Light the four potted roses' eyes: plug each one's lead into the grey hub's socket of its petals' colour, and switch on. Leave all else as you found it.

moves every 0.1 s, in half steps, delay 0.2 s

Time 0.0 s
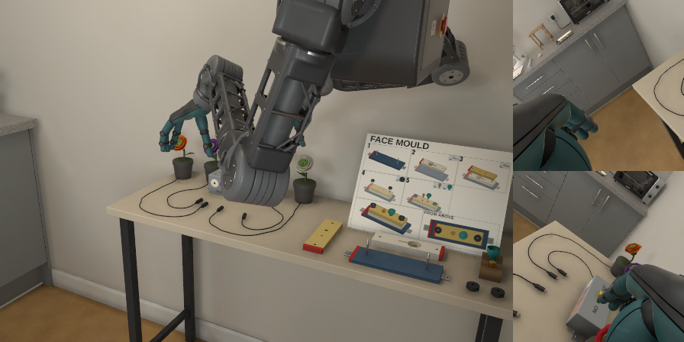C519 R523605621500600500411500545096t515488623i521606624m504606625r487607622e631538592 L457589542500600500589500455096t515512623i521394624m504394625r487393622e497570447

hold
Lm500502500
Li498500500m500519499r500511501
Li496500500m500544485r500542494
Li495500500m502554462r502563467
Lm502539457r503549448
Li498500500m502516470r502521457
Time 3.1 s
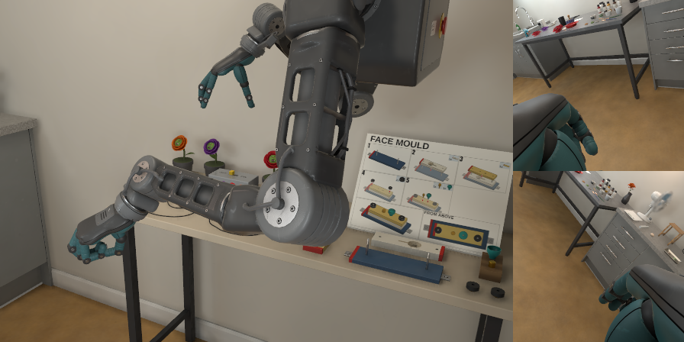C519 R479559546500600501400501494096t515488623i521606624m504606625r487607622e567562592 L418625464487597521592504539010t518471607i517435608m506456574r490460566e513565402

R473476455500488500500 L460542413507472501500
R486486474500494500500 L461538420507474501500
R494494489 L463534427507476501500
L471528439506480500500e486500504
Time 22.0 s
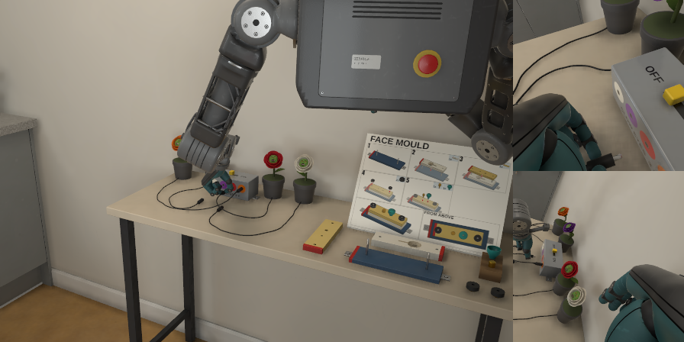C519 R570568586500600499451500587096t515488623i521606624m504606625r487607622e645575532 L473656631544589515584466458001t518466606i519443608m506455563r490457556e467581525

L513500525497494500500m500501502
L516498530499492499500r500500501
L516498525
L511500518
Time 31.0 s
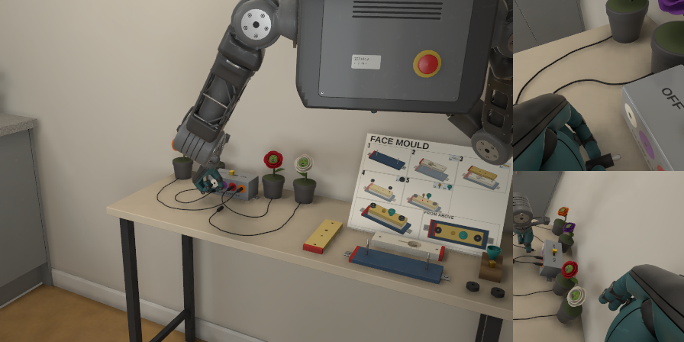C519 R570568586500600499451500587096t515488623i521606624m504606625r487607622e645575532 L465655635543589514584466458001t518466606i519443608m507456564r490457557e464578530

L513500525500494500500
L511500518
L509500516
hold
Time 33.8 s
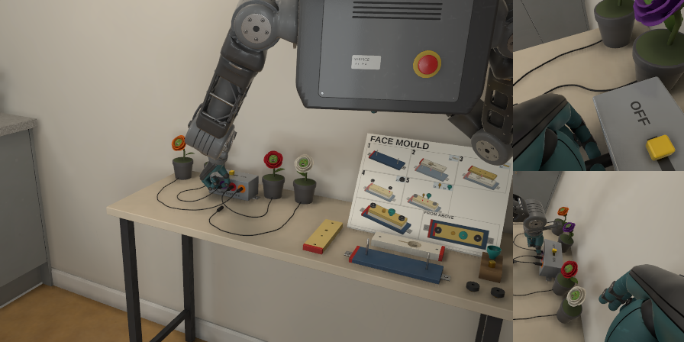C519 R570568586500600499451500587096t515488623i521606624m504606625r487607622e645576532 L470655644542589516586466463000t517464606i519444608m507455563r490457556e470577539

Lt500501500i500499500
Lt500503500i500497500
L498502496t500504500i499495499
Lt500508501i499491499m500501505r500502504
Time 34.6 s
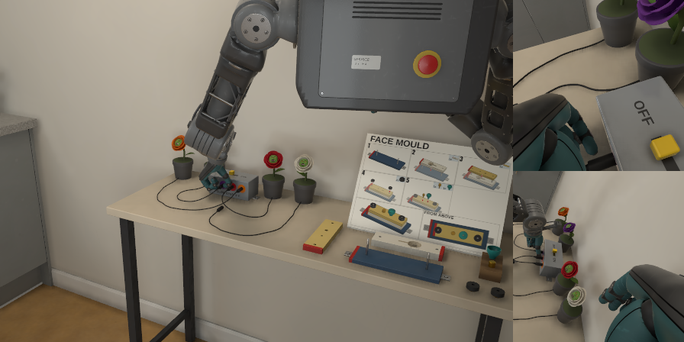C519 R570568586500600499451500587096t515488623i521606624m504606625r487607622e645576532 L469656643542589516587466464013t517474607i517435608m507456568r490459560e470578539

L482466490m500500503
L482462476503500505500
L489470458506500514500
L498484436511500523500
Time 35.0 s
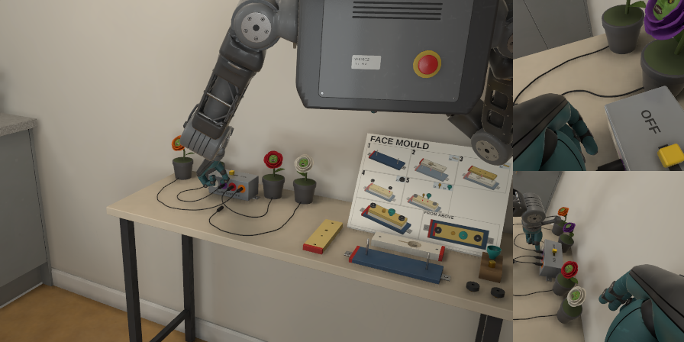C519 R570568586500600500451500587096t515488623i521606624m504606625r487607622e645576532 L467650642542589517587466463011t517471606i517434608m506457573r490460566e467577536

L505496422516500527500
L509504414517500529500
L509510417516500527500e492504413
L506522430510500519500
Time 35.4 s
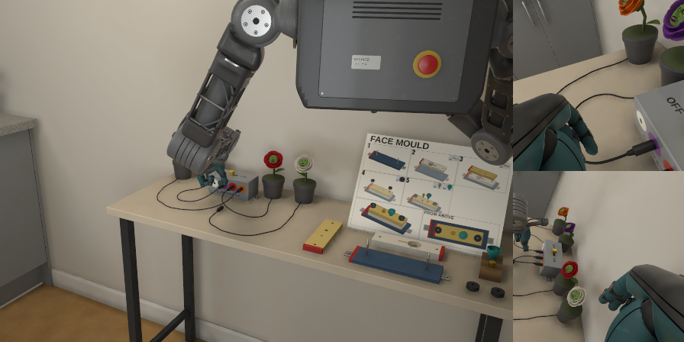C519 R570568586500600499451501587096t515488623i521606624m504606625r487607622e645576532 L466648625523594526591489461010t517471606i517434608m506457574r490460566e462581515

L504536445506502511500
L503540457
L502534467
L501520484
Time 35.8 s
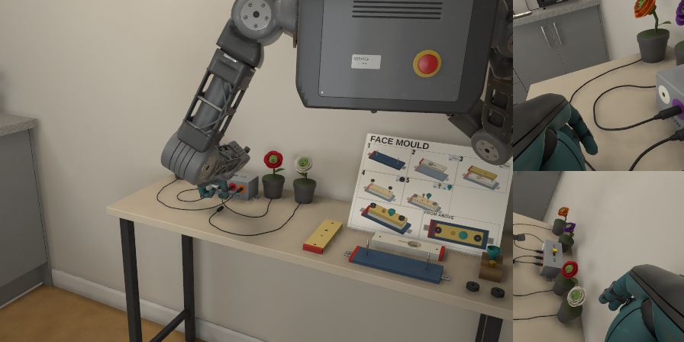C519 R570568586500600499451501587096t515488623i521606624m504606625r487607622e645575532 L467653614514594531592500460010t517471606i517434608m506457574r490460566e462581505

hold
hold
hold
L497512495
L494526489
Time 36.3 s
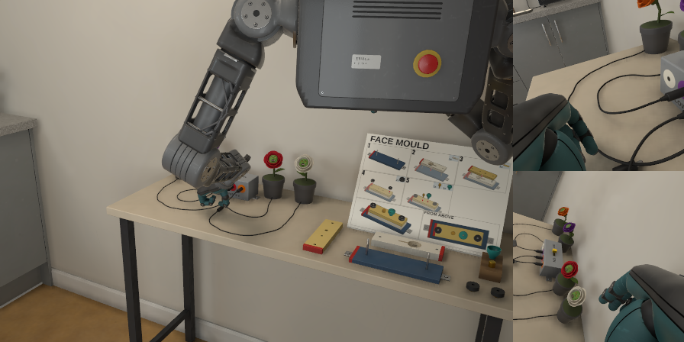C519 R570568586500600499451500587096t515488623i521606624m504606625r487607622e645575532 L467657611514594531592500460010t517471606i517434608m506457574r490460566e463581502

L494532489
L497530492
L500520500
L503512508
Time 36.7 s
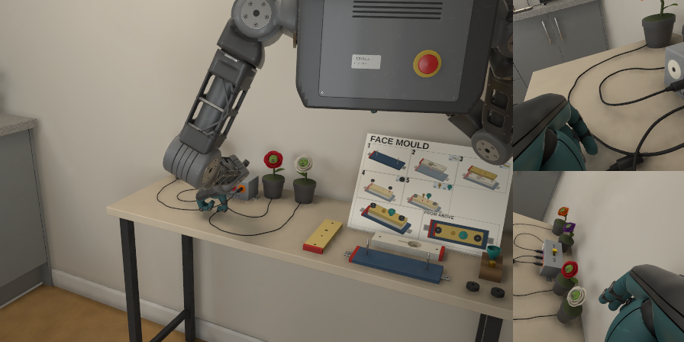C519 R570568586500600499451500587096t515488623i521606624m504606625r487607622e645575532 L466661609514594531592500460010t517471606i517434608m506457574r490460566e464582501

L508506518
L513502525
L513502528e507504528
L511502523
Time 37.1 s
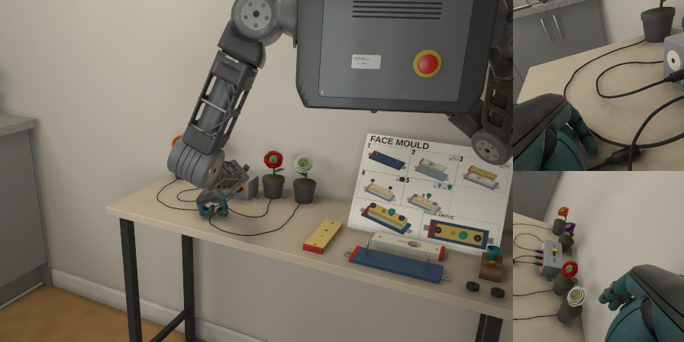C519 R570568586500600499451500587096t515488623i521606624m504606625r487607622e645575532 L467664611514594531592500460010t517471606i517435608m506457574r490460566e467583505

L507504517
L506506508
hold
L503506500t501501501
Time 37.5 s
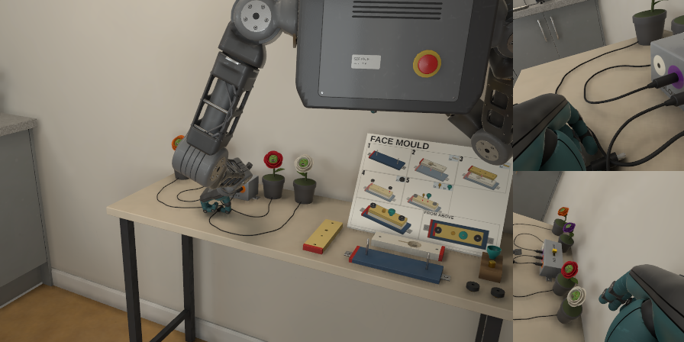C519 R570568586500600500451500587096t515488623i521606624m504606625r487607622e645575532 L469664616514594531592500460010t517471606i517435608m506457574r490460566e468584508

Lt501497501i501505500
hold
Lt500496500
Li500504500
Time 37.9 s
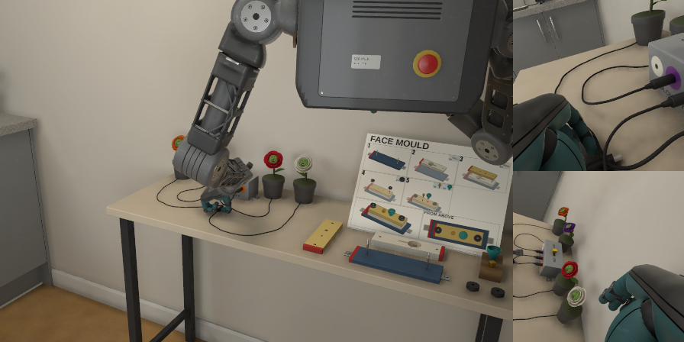C519 R570568586500600500451500587096t515488623i521606624m504606625r487607622e645575532 L469665616514594532592500460007t518469606i518437607m506457574r490460566e468584509

Li500504501
L500506497t499498501
Lt500498499i500503499
Lt501488494i502511493m500500498r500500498
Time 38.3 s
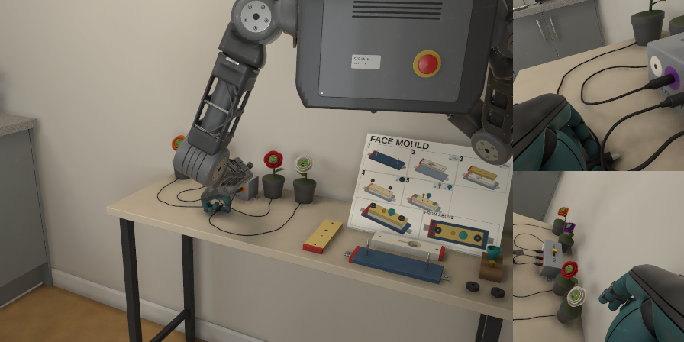C519 R570568586500600500451500587096t515488623i521606624m504606625r487607622e645575532 L469665616514594532592500460002t518467606i518442608m507457574r490460566e468584509

L500506494t502481489i504518488m500500497r500500497
L497500489i504516490m500500497r500500497
L490494478t502484492i503515492m500500497r500500497
L484494464t502486493i503513493m500500497r500500497
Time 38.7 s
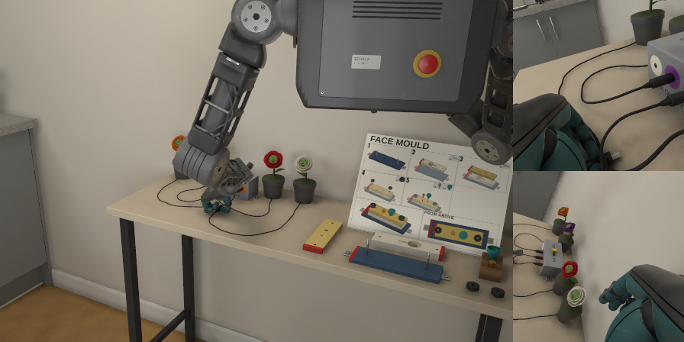C519 R570568586500600500451500587096t515488623i521606624m504606625r487607622e645575532 L469665616514594532592500460000t518464605i519444606m507457571r490460564e468584509

L479492457t501490496i502510496m500500497r500500497
L484474464t500495498i501506498m500500497r500500497
L490452481i501505498m500500497r500499497e467482474
L489438509497502495500t500496498m500500497r500499497
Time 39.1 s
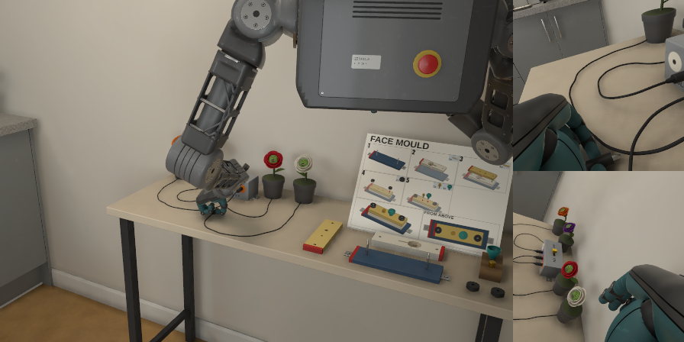C519 R570568586500600499451500587096t515488623i521606624m504606625r487607622e645575532 L466663608514594531592500460000t518465606i519443608m507457568r490460560e465582502

L486438536492504488500t501497499i501504498m500499498
L481460566488504481500r500499499
L477484586486504474500i500503498m500499500r500499501
L476496593486506471500m500500501
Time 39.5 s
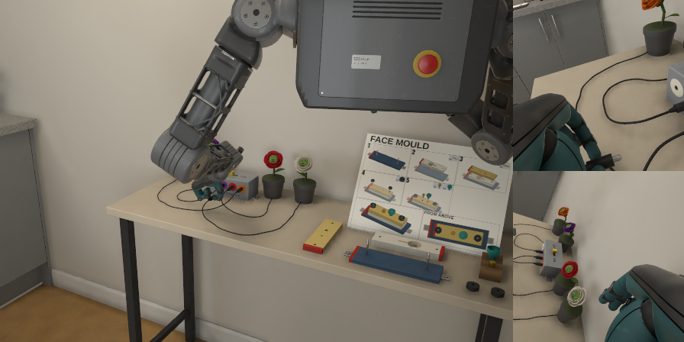C519 R570568586500600499451500587096t515488623i521606624m504606625r487607622e645575532 L464651612520594528591493458001t517466607i519443608m507456564r490459557e458579501

L475500588484506473500t500496498
L482510575489504479500t500495498i501504498
L486518560494502486500t500494497i501505497m500499499
L491526543t501493497i501506497r500500499
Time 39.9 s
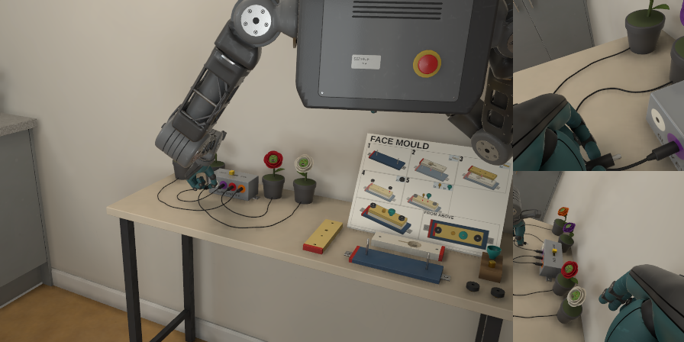C519 R570568586500600500451500587096t515488623i521606624m504606625r487607622e645575532 L459650631540590516585470457001t517466607i518443608m507456565r490458558e456576521

L495524530499500499500i501507496m500499498
L497516516i501506497r500499499
Lt501495497
Lt501497499i501503499
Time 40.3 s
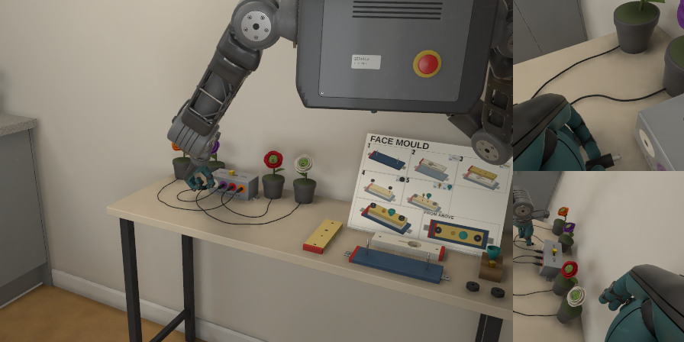C519 R570568586500600500451500587096t515488623i521606624m504606625r487607622e645575532 L457655639544589514584465457001t517465606i518443608m507455563r490458557e461575534

Lm500501501r500501501
L501500501m500501502
L509500514500496500500t500496498m500501503r500501502
L516500525500492500500
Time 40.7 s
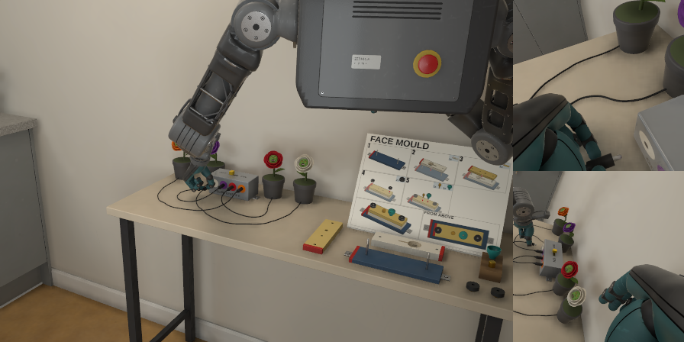C519 R570568586500600499451500587096t515488623i521606624m504606625r487607622e645575532 L457655639544589514584466458001t518466607i519443608m507455563r490457557e461575535

L517500529500492500500
L513500525t501497498m500500501
L510500519r500500501
L508500515
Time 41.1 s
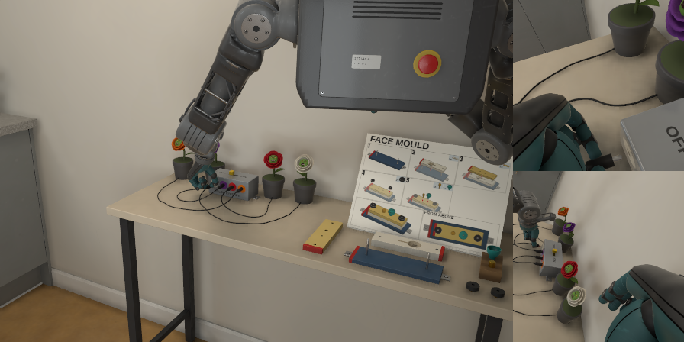C519 R570568586500600499451500587096t515488623i521606624m504606625r487607622e645575532 L460655645543589516586465462001t517466606i519443608m507456566r490458559e466574541

L505500510
Lt500496499i500504498
L504498504500500500500t501495498m500500499r500500499
L504498504t502493497i501507496
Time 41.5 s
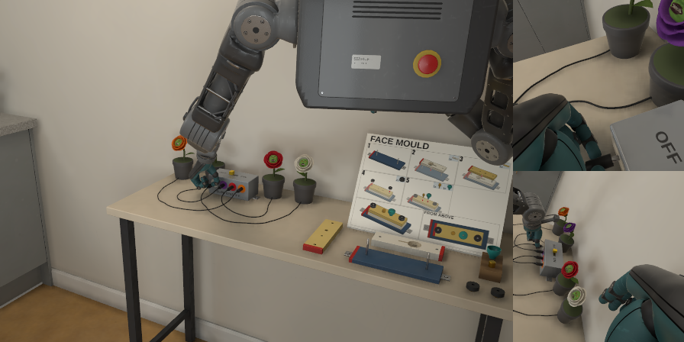C519 R570568586500600499451500587096t515488623i521606624m504606625r487607622e645575532 L461656646543589516586466462001t517465606i519443608m507456567r490458559e467574543

Lt503487494i503512493
Lt503480488i504519487
Lt504477485i505521485m500499498r500499499
L503498505i505521484r500499498
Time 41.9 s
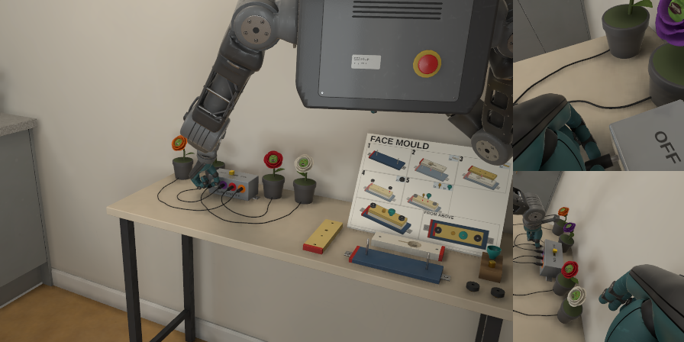C519 R570568586500600499451501587096t515488623i521606624m504606625r487607622e645575532 L461656647543589516586466462000t517465606i519444608m507456566r490458558e467574543

L506496511t504477485
L512492516m500500499
L517490523
L519488527
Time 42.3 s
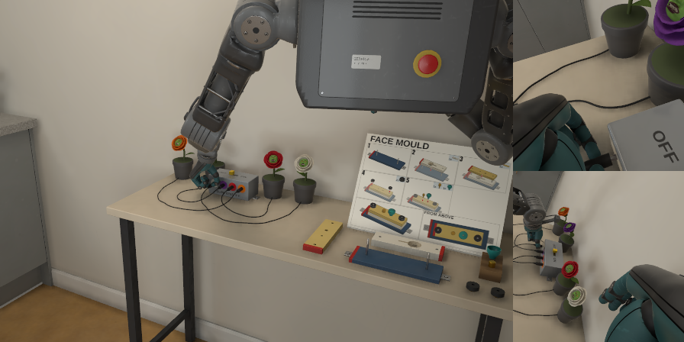C519 R570568586500600499451501587096t515488623i521606624m504606625r487607622e645575532 L461656647542589516586466462000t516464606i519444608m507455564r490457557e467574544

L523486531
L526486531
L527486527
L528488522
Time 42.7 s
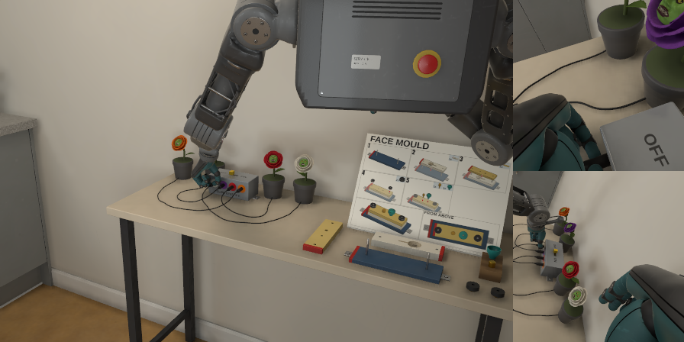C519 R569568586500600499451501587096t515488623i521606624m504606625r487607622e645575532 L462655648542590515586466463000t515463605i518443608m507455563r490457557e469573546

L519492514
L507496507
L499500499
L494500495
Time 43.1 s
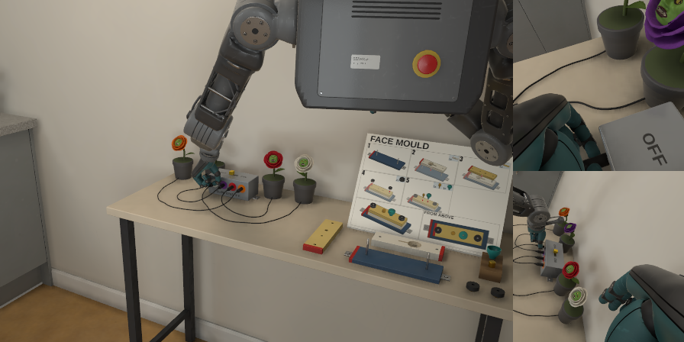C519 R569568586500600499451501587096t515488623i521606624m504606625r487607622e645575532 L462655648542589515586466463000t515462605i518442608m507455563r490457557e469573546

L494500495
Lt504480486i505521485m500500499r499500499
Lt504479486
Lt504478485i505522484
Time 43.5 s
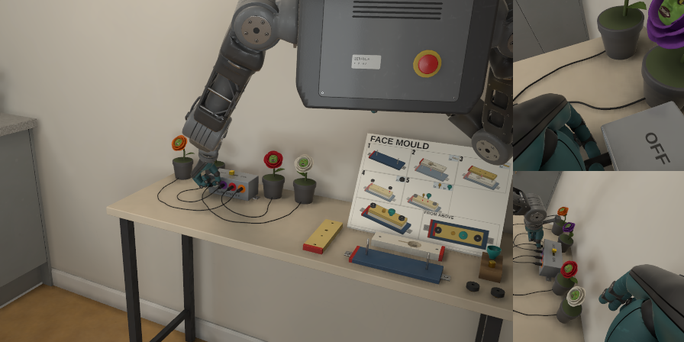C519 R570568586500600500451500587096t515488623i521606624m504606625r487607622e645575532 L462655648543589516586466462000t516463606i518443608m507455563r490457556e468574544

Lt503483489i504518489
Lt501494497i501507497
Lt500501500i500499500
Lt500503500i500497500
L497504495t500505500i500495499
Lt500508501i499492499m500501505r501502505
L499500499t501507501i499495500m500502507r501501505
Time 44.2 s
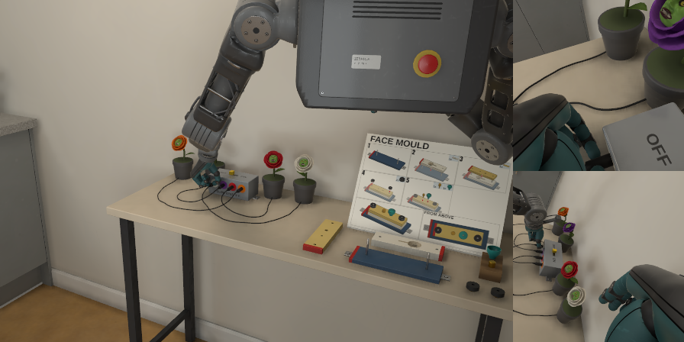C519 R570568586500600500451500587096t515488623i521606624m504606625r487607622e645575532 L462655648543589516586466462002t517466607i518441608m507455562r489457556e468574544

Lt501502500m500502508r500500506
L500496500m499500506r500501505e492496500
L493484496m499499504r500501504
L486466495m500499503r500501503
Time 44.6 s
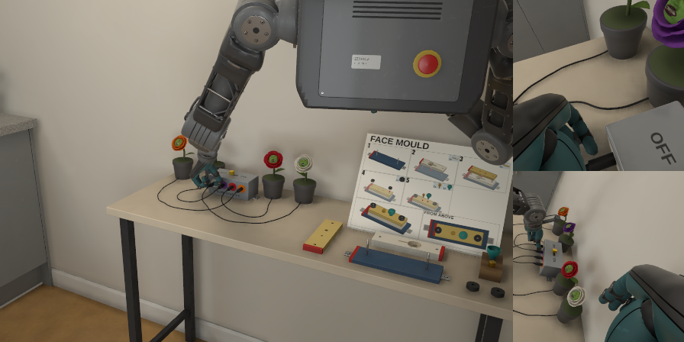C519 R570568586500600499451500587096t515488623i521606624m504606625r487607622e645575532 L461655647543589516586466462012t517473607i517435608m507457569r490458561e467574544

L493458496503500505500
L507458498506500511500
L530462505509502516500
L546468512514504523500
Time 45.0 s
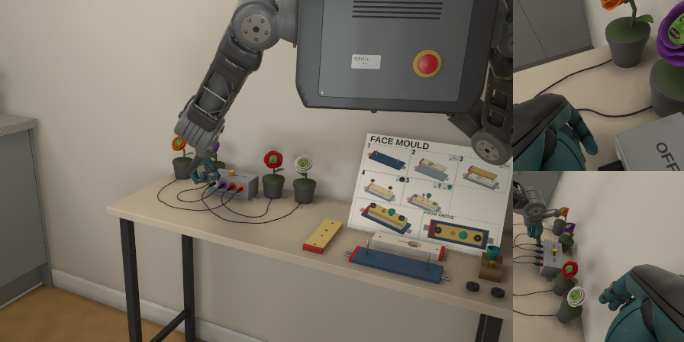C519 R570568586500600499451500587096t515488623i521606624m504606625r487607622e645575532 L459649647541590517586468462011t518472607i517435608m506457574r490459565e463573541

L559472515516506527500
L562474515514506526500
L555486522513504522500
L546500530509502516500
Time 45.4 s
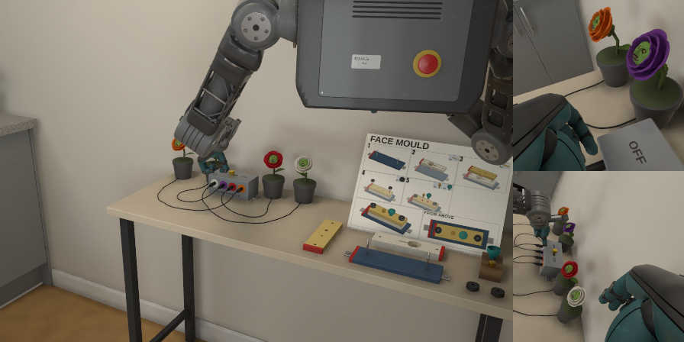C519 R570568586500600499451501587096t515488623i521606624m504606625r487607622e645575532 L468642649527593524589486457011t518472607i517435608m506456574r490460566e465576537

L530518527
L517528520503500503500
L509528508
L513520498
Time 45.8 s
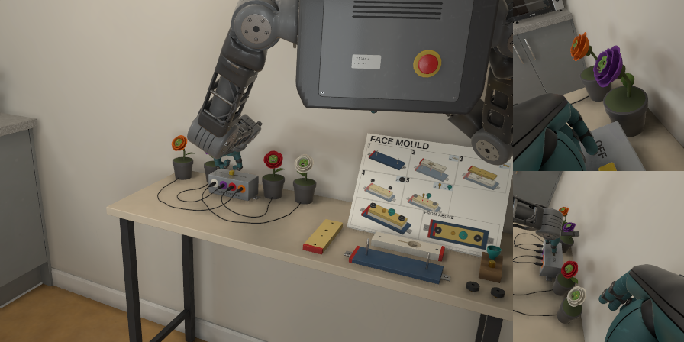C519 R570568586500600499451501587096t515488623i521606624m504606625r487607622e645575532 L477642655516594530589499455011t518472607i517435608m506456574r490460566e473577541

L516512491
L519504488
L522502487
L526504486i501504499
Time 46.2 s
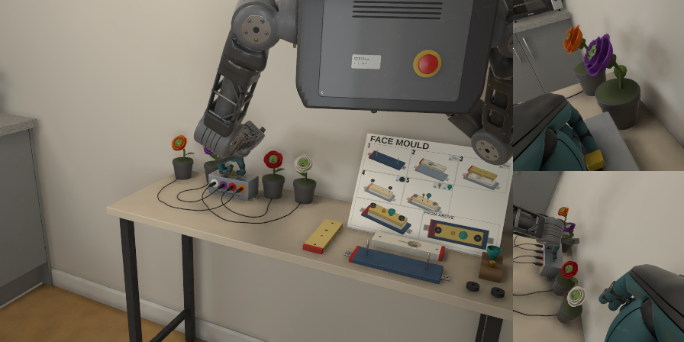C519 R570568586500600500451500587096t515488623i521606624m504606625r487607622e645575532 L480646655515594531589500455012t518472607i517434608m506456574r490460566e476578542

L522504487i501507498e498502496
Li501506498
hold
Li501506498
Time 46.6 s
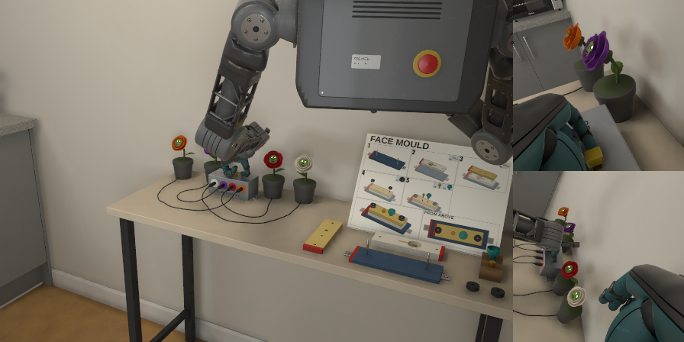C519 R570568586500600499451501587096t515488623i521606624m504606625r487607622e645575532 L483646653515594531589500455013t518472607i517431609m506456574r490460566e476579541

L504500498
L493496502i501507497
L483488507
L483468501
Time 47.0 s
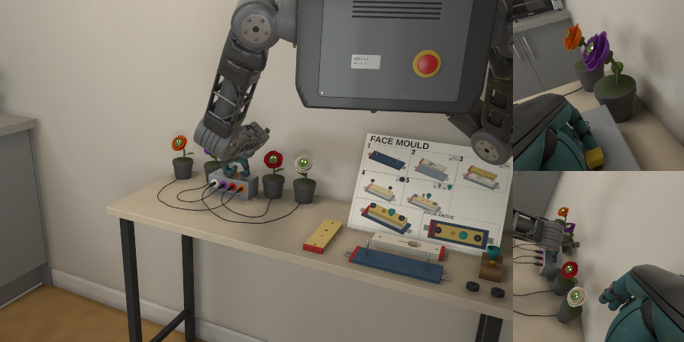C519 R570568586500600500451500587096t515488623i521606624m504606625r487607622e645575532 L483646653515594531589500455012t518472607i517433609m506456574r490460566e476578541

L487448491t499506500i499496499
L483442471t498515505i497480508
L475440453t498519513i496472519
L467440438t499525516i499464515e439494443
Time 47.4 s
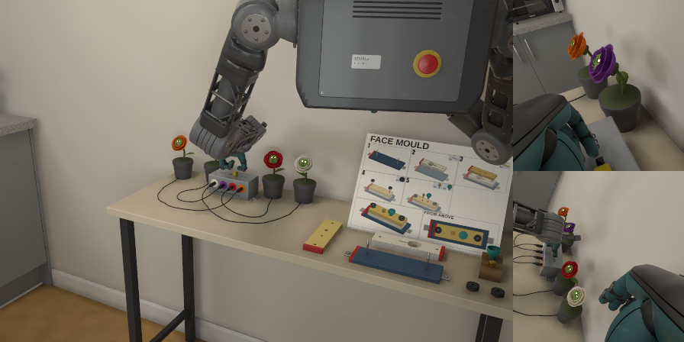C519 R570568586500600500451500587096t515488623i521606624m504606625r487607622e645575532 L480640653515594531589500455011t517473607i518438606m506456574r490460566e472578539

L462440431t500527510i500476506
L465446434i501488500
L471454442t499509499
L478464456
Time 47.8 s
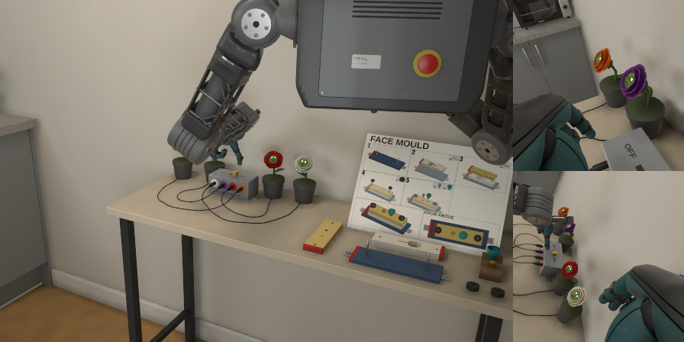C519 R570568586500600499451500587096t515488623i521606624m504606625r487607622e645575532 L474626640515594531589501455061t516503624i515397624m506456574r490460566e460577527

L481474470
L489486485
hold
hold
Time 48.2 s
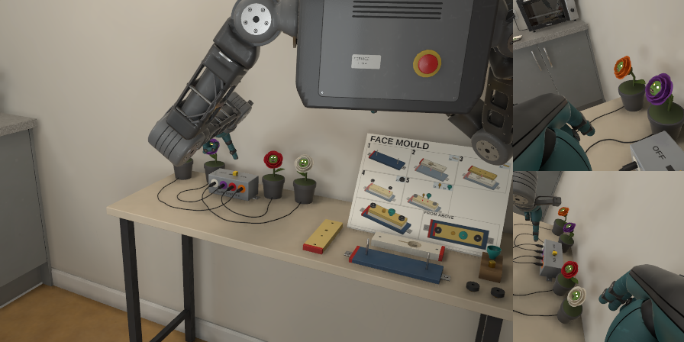C519 R570568586500600499451500587096t515488623i521606624m504606625r487607622e645575532 L469618630515594531589501454071t515512623i515396624m506456574r490460566e452574518

L500500500
hold
hold
hold
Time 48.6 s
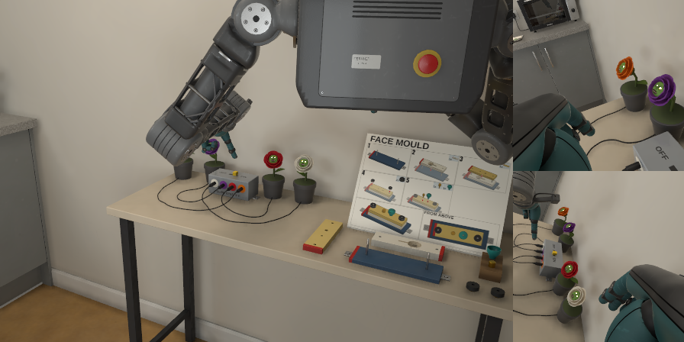C519 R570568586500600499451500587096t515488623i521606624m504606625r487607622e645575532 L468618630515594531589500455071t515512623i515396624m506456574r490460566e452574517

hold
hold
hold
hold
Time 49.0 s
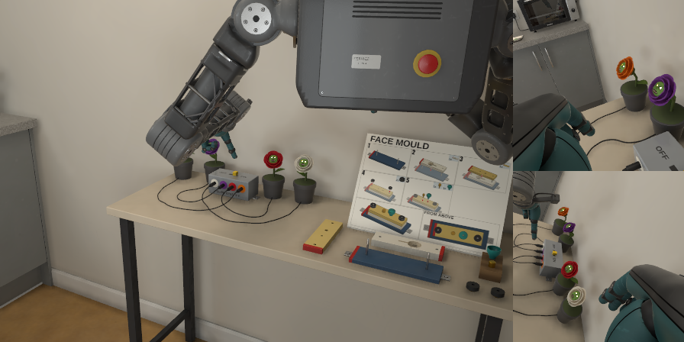C519 R570568586500600499451500587096t515488623i521606624m504606625r487607622e645575532 L468618630515594531589500455071t515512623i515396624m506456574r490460566e452574517

hold
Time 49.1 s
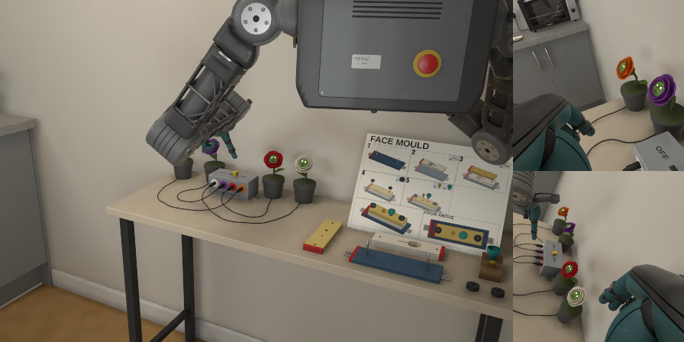C519 R570568586500600499451500587096t515488623i521606624m504606625r487607622e645575532 L468618630515594531589500455071t515512623i515396624m506456574r490460566e452574517

hold
hold
hold
hold
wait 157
done
